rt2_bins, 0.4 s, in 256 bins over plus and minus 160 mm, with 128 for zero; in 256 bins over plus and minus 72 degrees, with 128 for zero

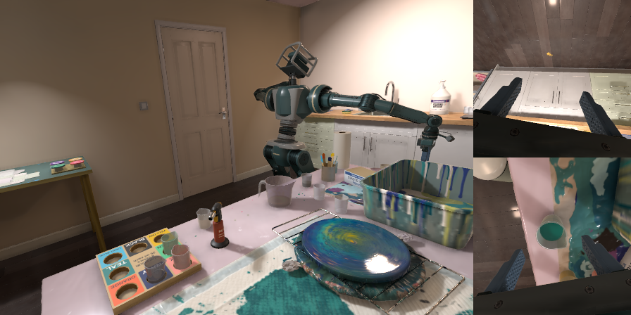R 165 -768 121, 0 4 -100, -99 -16 0, 85. L 408 246 389, 49 -13 -86, 26 97 0, 87. Base. Camera -1318 -1215 539, 54 80 -26, 81 -58 -7

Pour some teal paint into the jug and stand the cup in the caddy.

0 130 128 126 124 128 178 57 128 128 128 128 128 128 54 128 128 128
